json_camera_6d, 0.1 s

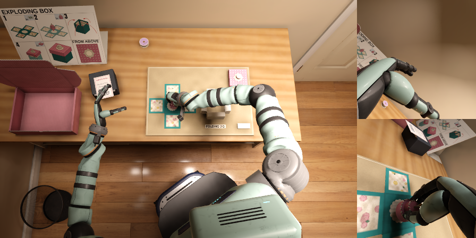R -26 -76 1335, 0 27 96, -77 -61 17, 21, tips 13 21 104, 17 54 105, 3 55 105. L -222 -75 1002, 80 -60 1, 59 80 -10, 81, tips 13 10 103, 18 -89 104, 3 -89 105. Base. Camera 2114, 1 -27 -96
{"right": {"position": [-0.026, -0.076, 1.335], "rotation": [-0.639, 0.740, -0.212, -0.769, -0.615, 0.173], "gripper": 0.021, "thumb": [0.013, 0.021, 0.104], "index": [0.017, 0.054, 0.105], "middle": [0.003, 0.055, 0.105]}, "left": {"position": [-0.222, -0.075, 1.002], "rotation": [-0.052, -0.092, -0.994, 0.593, 0.798, -0.104], "gripper": 0.081, "thumb": [0.013, 0.010, 0.103], "index": [0.018, -0.089, 0.104], "middle": [0.003, -0.089, 0.105]}, "base": [0.000, 0.000, 0.000]}

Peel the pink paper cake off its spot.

{"right": {"position": [-0.032, -0.075, 1.345], "rotation": [-0.640, 0.738, -0.212, -0.768, -0.618, 0.168], "gripper": 0.006, "thumb": [0.014, 0.032, 0.102], "index": [0.017, 0.047, 0.103], "middle": [0.004, 0.051, 0.104]}, "left": {"position": [-0.222, -0.075, 1.002], "rotation": [-0.050, -0.090, -0.995, 0.593, 0.799, -0.102], "gripper": 0.081, "thumb": [0.013, 0.010, 0.103], "index": [0.018, -0.089, 0.104], "middle": [0.003, -0.089, 0.105]}, "base": [0.000, 0.000, 0.000]}
